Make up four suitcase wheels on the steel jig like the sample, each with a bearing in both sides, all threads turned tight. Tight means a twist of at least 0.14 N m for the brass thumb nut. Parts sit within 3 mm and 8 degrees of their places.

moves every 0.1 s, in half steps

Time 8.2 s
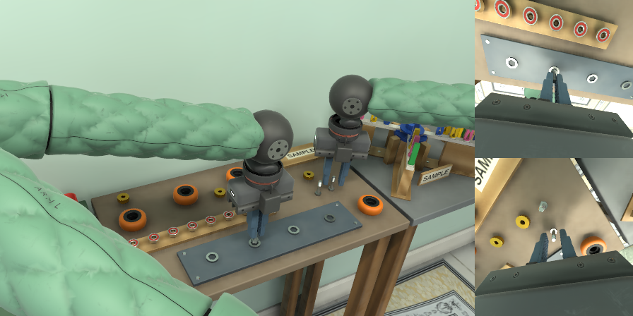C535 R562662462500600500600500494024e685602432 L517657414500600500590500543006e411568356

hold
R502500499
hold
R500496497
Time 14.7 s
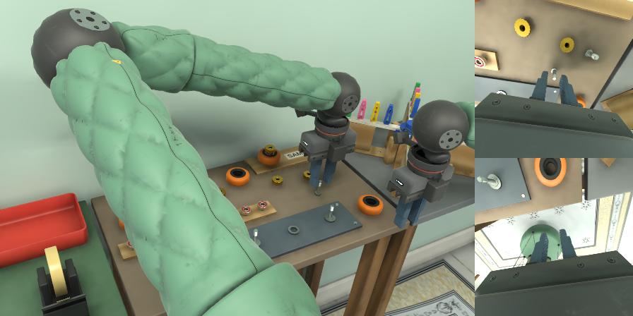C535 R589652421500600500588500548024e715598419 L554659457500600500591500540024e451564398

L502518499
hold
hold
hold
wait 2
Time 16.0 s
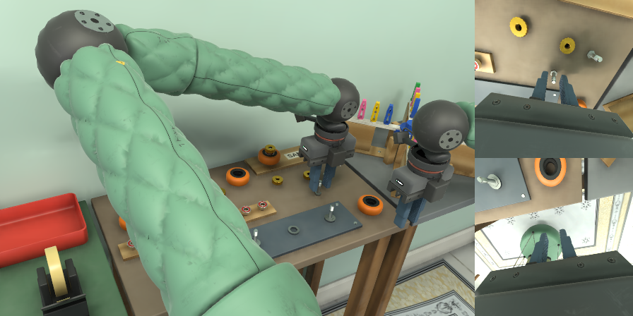C535 R589652421500600500588500547024e715598419 L554662457500600500591500541024e451565399

hold
hold
hold
hold
R498500507 L500488497
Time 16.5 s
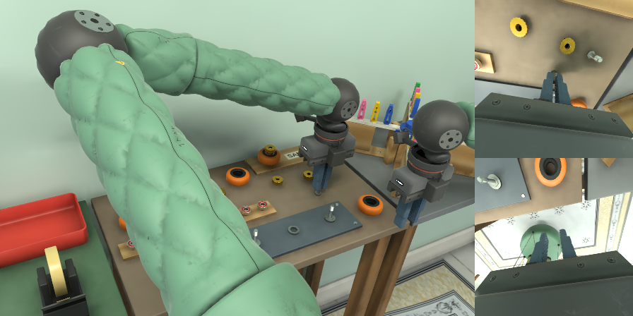C535 R589652421500600500588500548024e715598419 L554662457500600500591500541006e451565399

R493500524 L498456494
R487500544 L484428484500498500500
R481500559 L460424463e458466455
R478500570 L434436445500496500500e438468437
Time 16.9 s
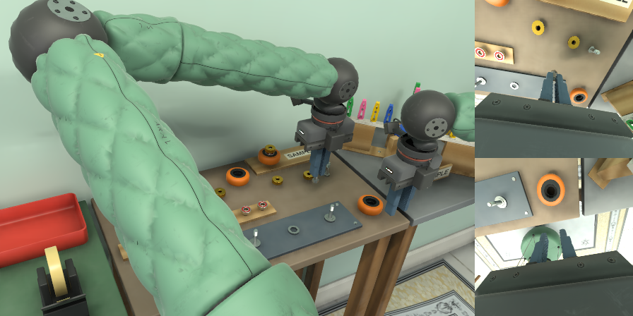C535 R586652431500600500588500548024e712598421 L549648453500600500591500541006e446559393

R475500570 L423454434500496500500
R473502574 L417468428498496501500
R470502571 L415484425498496501500
R469502569e460500520 L414492423498496501500e424510417
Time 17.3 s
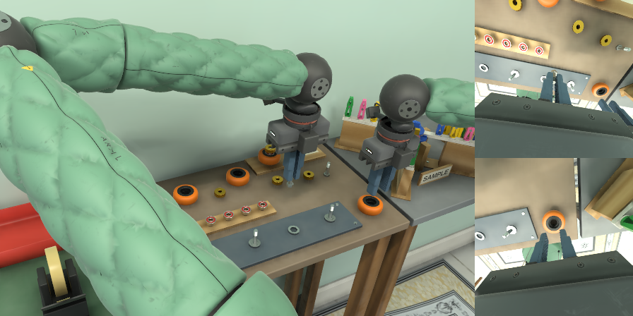C535 R581652446500600500588500547024e705599424 L532642438500600500590500544006e430558377

R468500568e455498521 L412494422500496500500e424514410
R463500569e451498522 L413496419500496500500e423520403
R461500566e448504522 L416498419498496501500
R459502567e445504522 L416504419498496501500
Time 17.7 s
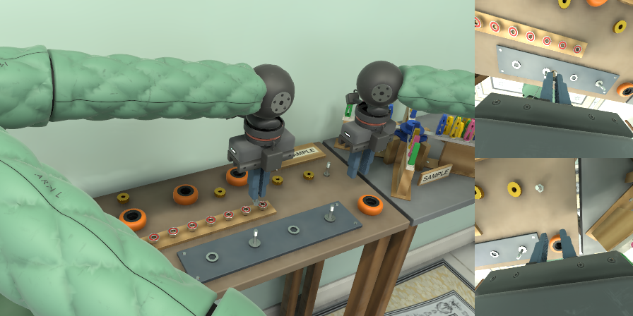C535 R573652460500600500588500548024e696598428 L514641422500600500588500547006e414561356

R458500563e442504521 L422516421498496501500
R459502560e441502520 L425536424498496501500
R460502556e444500517 L432550429500496500500
R468508547 L445562442500496500500
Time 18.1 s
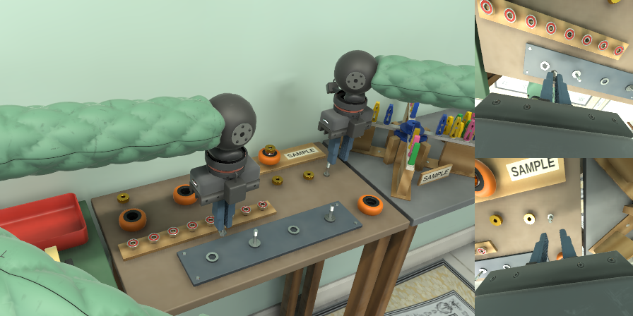C535 R564653472500600500588500548024e685598432 L499649407500600500587499549006e401573335

R479514531 L469560466e478556467
R490516516 L490550485e490542498
R497514505 L500528497
hold
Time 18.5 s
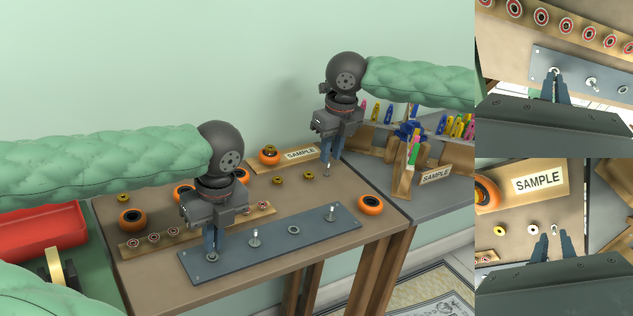C535 R562655476500600500588500547024e680599433 L496658405500600500587500550006e397582330

L502500499
R503498497
hold
hold
R504500499 L503500500
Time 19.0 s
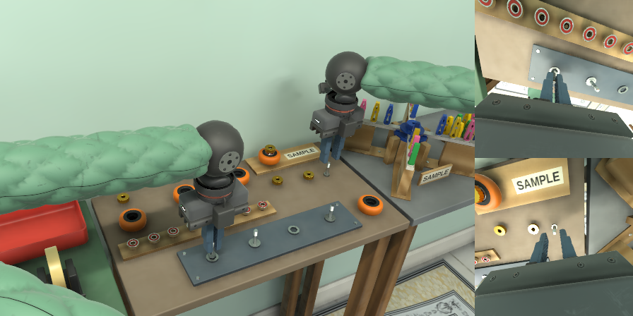C535 R562655476500600500588500548024e680599433 L496658404500600500587500550006e397582330

hold
R504500499
R503500497
hold
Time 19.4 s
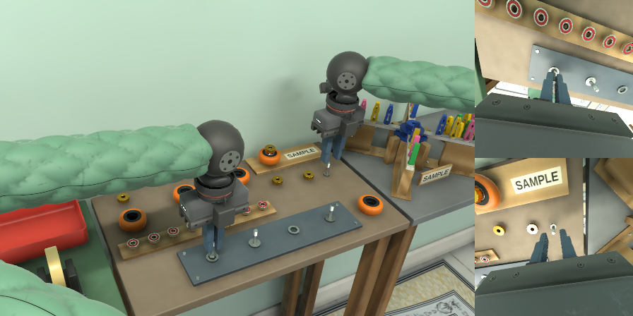C535 R562655476500600500588500547024e681599433 L496657405500600500587500550006e397582330

hold
R502510499
R502524499
R500534497
R500532497
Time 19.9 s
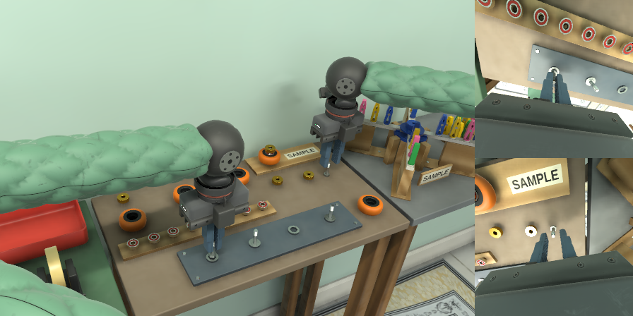C535 R562659476500600500588500547024e681601433 L496657405500600500587500550006e397582330

R500522497
hold
hold
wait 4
R500500500
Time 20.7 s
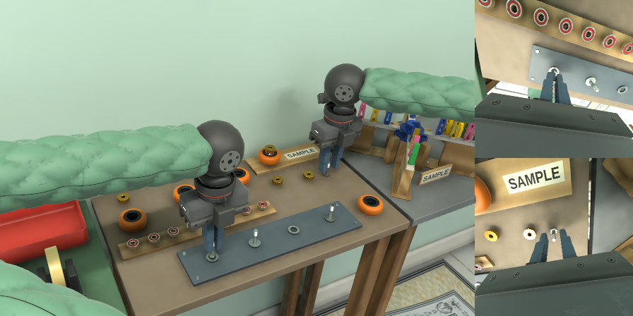C535 R562662476500600500588500547024e681603433 L496657405500600500587500550006e398582330

hold
hold
hold
R503500497498500501476
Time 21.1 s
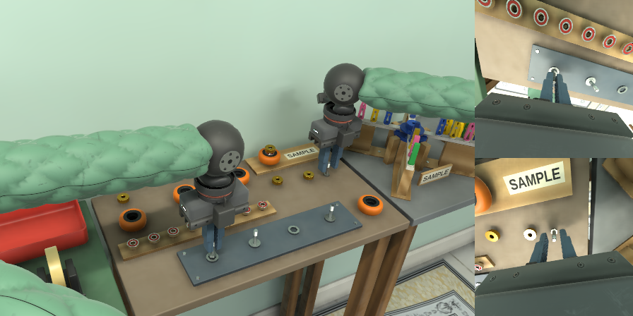C535 R562662476500600500588500548024e680603433 L496657405500600500587500550006e398582330

hold
R502502499500500500500
hold
R500494497
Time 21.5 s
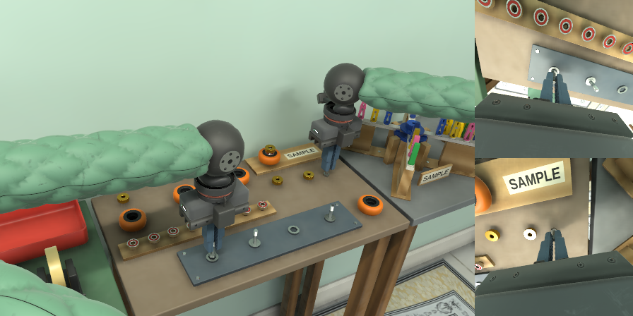C535 R562662476500600500588500548006e680603433 L496657405500600500587500550006e398582330

R499464493500496500500
R493434482500494500500
R479424452500490500500
R466438427500486500500e480466504
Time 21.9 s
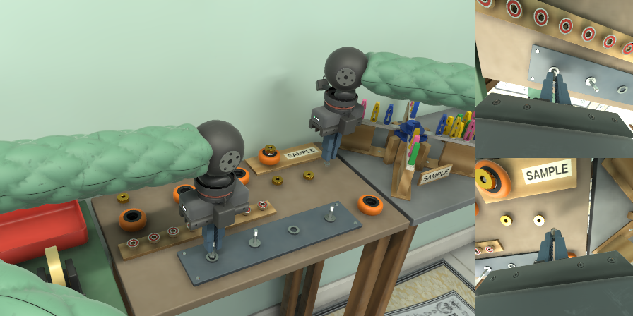C535 R559650469500600500585500552006e680598433 L496657405500600500587500550006e397582330

R456456409500486500500e475472505
R454470403500486500500e471482506
R452484397498486501500e462492508
R450498399498486501500e458500509
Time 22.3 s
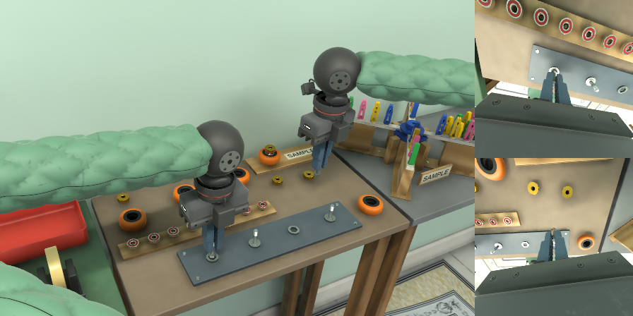C535 R549644450500600500580500561006e675593434 L496657405500600500587500550006e398582330

R450512399498486501500e454508510
R450524399500486500500e454514510
R455538405500486500500e451522509
R461548415500486500500e452526508
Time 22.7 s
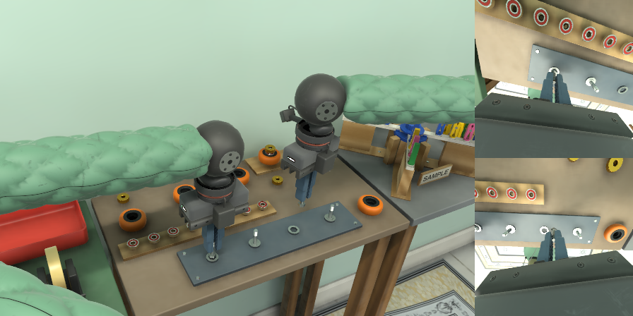C535 R539650430500600500573500568006e666595436 L496657405500600500587500550006e398582330

R476552445498490501500e468528505
R490548475
R499530493
hold
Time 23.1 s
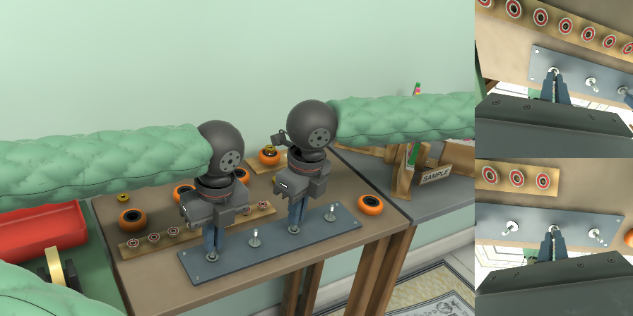C535 R537658425500600499571501570006e662600437 L496657405500600500587500550006e398581331

R502500499
hold
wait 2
R503504500 L503504497
R503508500 L503508497
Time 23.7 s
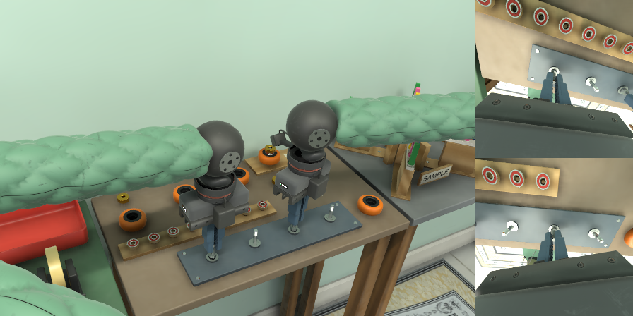C535 R537658425500600500571501570006e662600437 L497658404500600500587500550006e398582331

R503512500 L503512500
R502512499 L503514500
R502510499
hold
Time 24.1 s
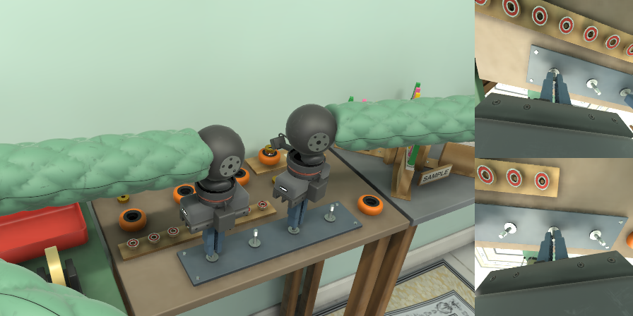C535 R537660425500600499571501570006e662601437 L497660405500600500587500550006e398582331

L502502499
hold
R502500499
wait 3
R502500499500500500525 L502502499500500500525
hold
hold
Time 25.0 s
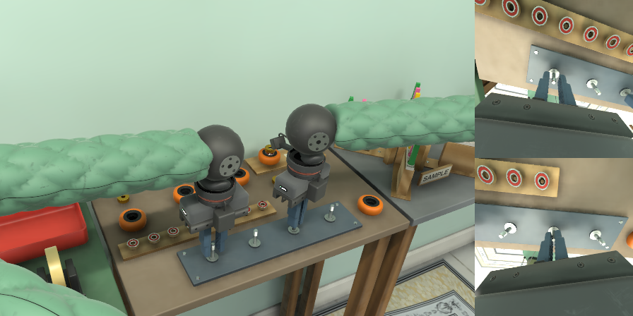C535 R537660425500600499571501570016e662602437 L496660405500600500587500550029e398582331

hold
hold
hold
L503498497
R502480499500504500500 L503478497
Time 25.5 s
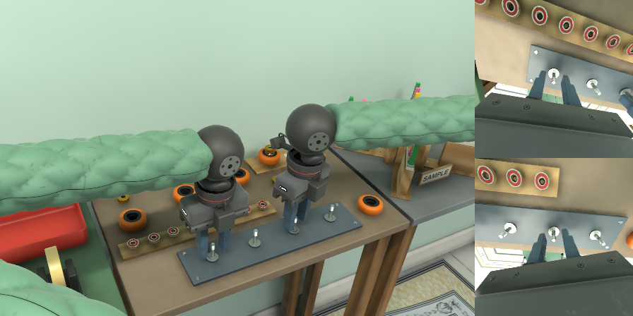C535 R537659425500600499571501570031e662601437 L497660405500600500587500550031e398582331

R502454499500510500500 L502452499500502500500
R490436510502516499500 L493436514
R478438526502520499500 L484438531500504500500
R457464546500522500500 L471464553e505484509
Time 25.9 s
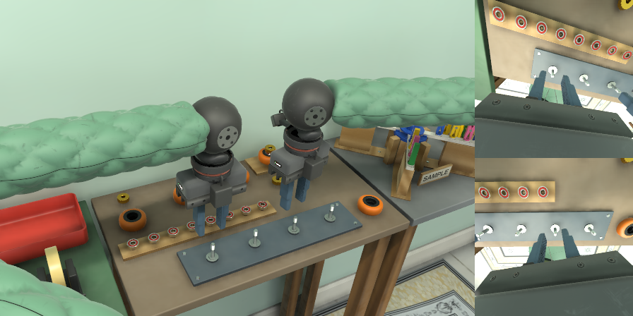C535 R533647429500600500579500561031e660596437 L494647409500600500588500548031e398580330

R446500560500524500500 L461500569501504502500e508490519
R446536560500524500500 L461532569501504502500e509502526
R453552549501524502500 L467550558500504500500e507512528
R470552533501518502500 L481552536500504500500e505510522
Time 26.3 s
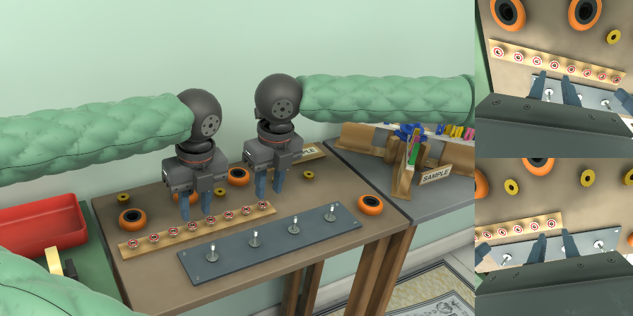C535 R522654440500600499588500547031e649598437 L486654422500600499589500545031e399580334

R487548513501510502500 L493546516
R498532501 L500528503
hold
hold
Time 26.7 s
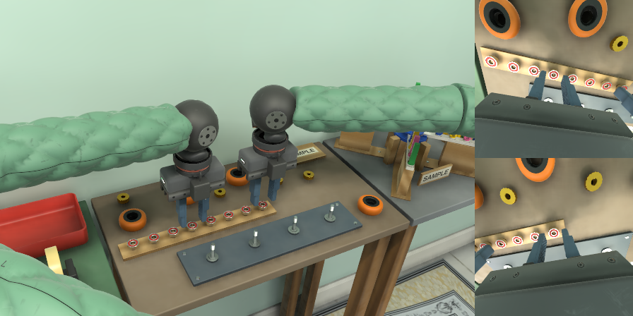C535 R521659441500600499589500545031e647602438 L486659423500600499589500545031e399581336

L503500497
hold
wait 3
L500500497
hold
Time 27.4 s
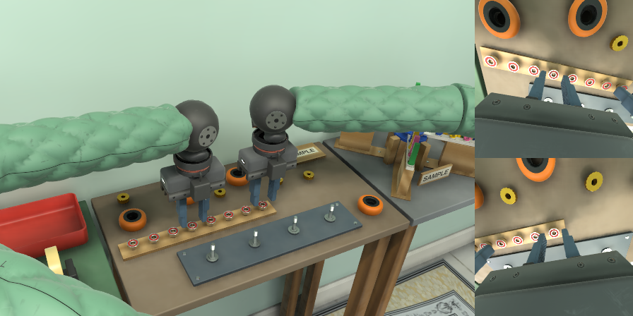C535 R521659441500600500589500545031e647602438 L486659423500600500589500545031e399581335

hold
hold
R503510497 L502508499
R503518497 L503518500
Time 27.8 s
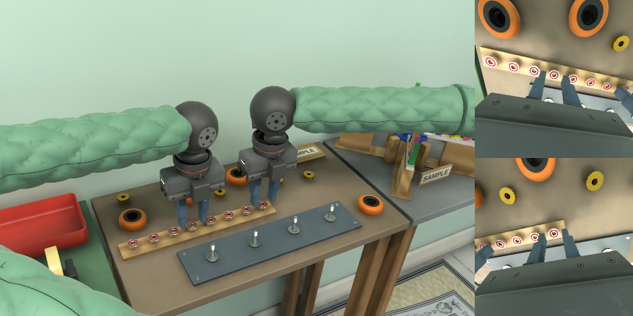C535 R522661441500600500589500545031e647602438 L486660423500600500589500545031e399581335

R502520499 L503520500
R502516499e493502501 L502516499
Re496498501 L500510497
hold
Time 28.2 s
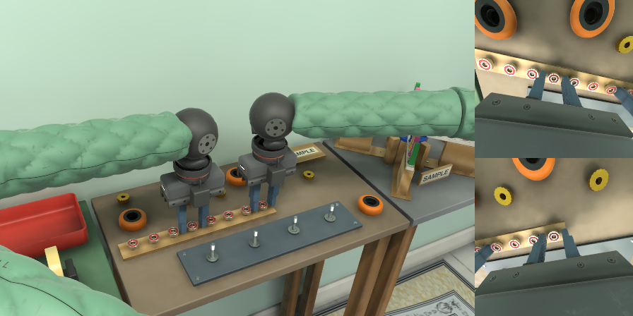C535 R521663441500600500589500545031e647603438 L486663423500600500589500545031e399582336

hold
R503502500
hold
hold
R500500497500500500477 L502500499500500500477
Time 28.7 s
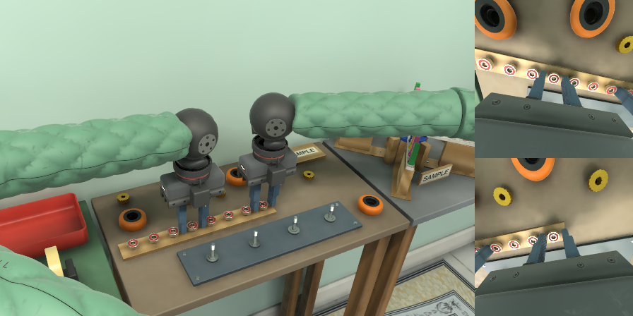C535 R522663441500600500589500545031e648603438 L486663423500600500589500545031e399582336

hold
hold
hold
hold
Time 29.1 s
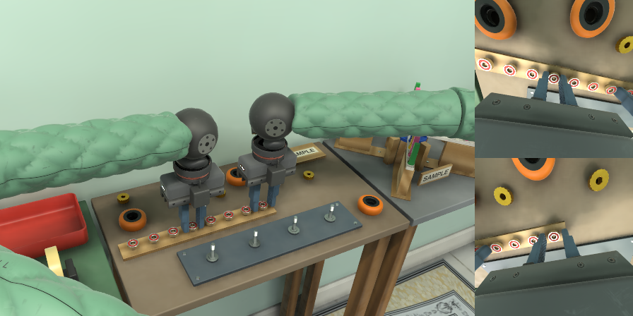C535 R521663441500600499589500545031e647603438 L486663423500600500589500545021e399582336

hold
hold
hold
R506482498 L506486498
R513452497 L513458494
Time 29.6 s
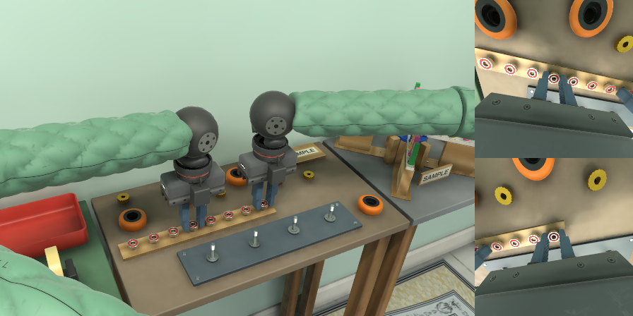C535 R522661441500600499589500545021e648602438 L486661423500600500589500545021e399582336

R538434492 L532444489e509472511
R569438487 L562446480
R597458482 L585462474
R608472481e596484488 L595470474
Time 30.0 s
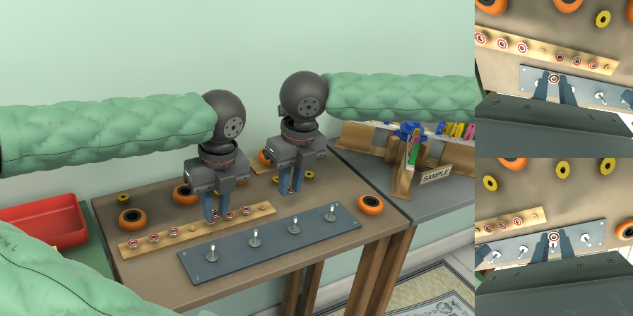C535 R537650438500600500589501545021e660597437 L499651419500600500589500545021e402576341

R610480479 L595480474
R606492480 L591490472
R587514483 L573510476e536480556
R551536489 L544526487
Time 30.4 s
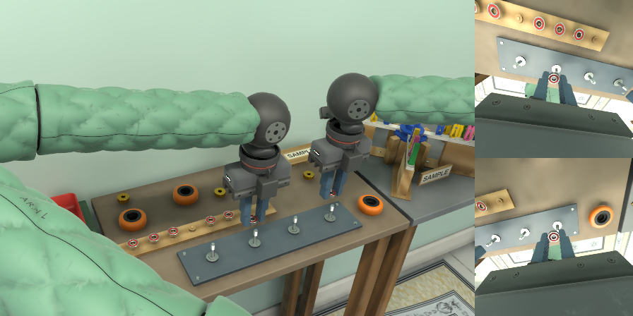C535 R556650435499600500589501545021e680596433 L515651415499600500589501545021e409570352

R519538495 L519530495
R503522497502502499500 L506518498502500499500
R502506499
hold
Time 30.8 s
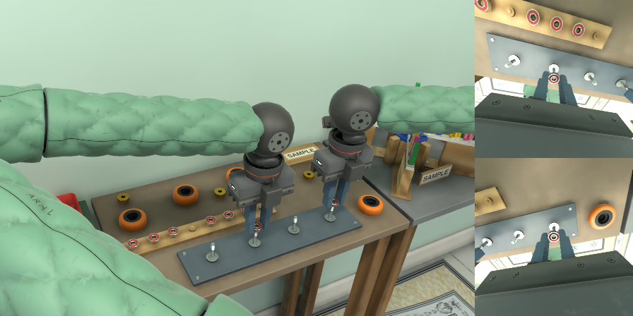C535 R557654435500600500590500544021e682599433 L517654415500600500589500545021e410571355

hold
R503504497 L502504499
R503508497 L500508500
R503514497 L499514498
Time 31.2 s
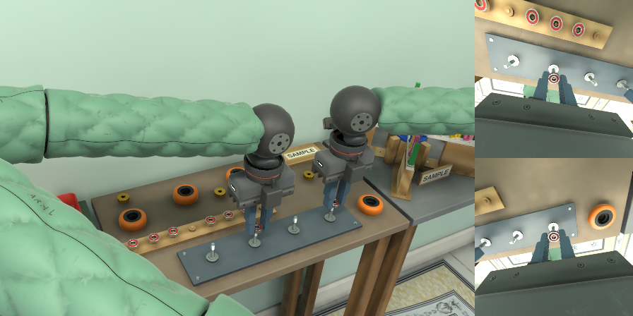C535 R557655435500600500590500544021e683599433 L517654415500600500589500545021e410571355

R502516499 L502514499
R502512499 L503510497
Re500496500
L502506499e504500505
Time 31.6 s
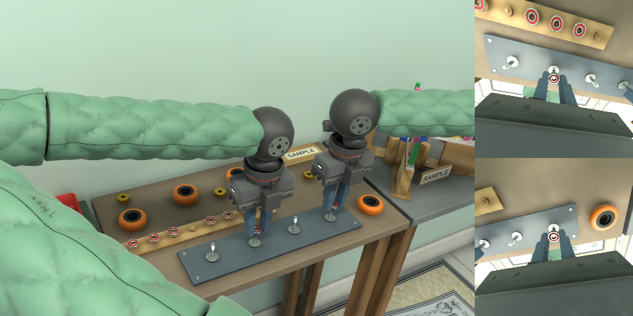C535 R557656435500600500590500544021e682599433 L517656415500600500589500545021e410572355

Le501500504
hold
hold
R502500499 L502500499
hold
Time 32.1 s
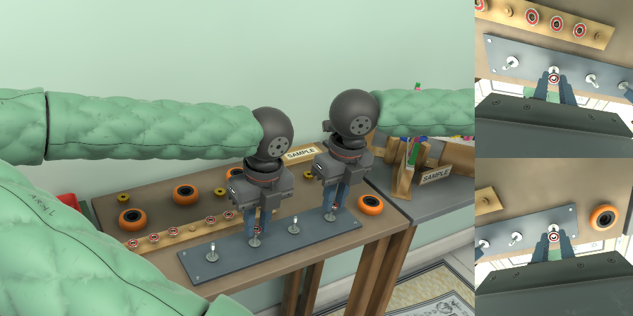C535 R557656435500600500590500544021e682598433 L517656415500600500589500545021e410572355

hold
hold
R502500499500500500510 L502500499500500500510
R502500499500500500507 L502500499500500500507
hold
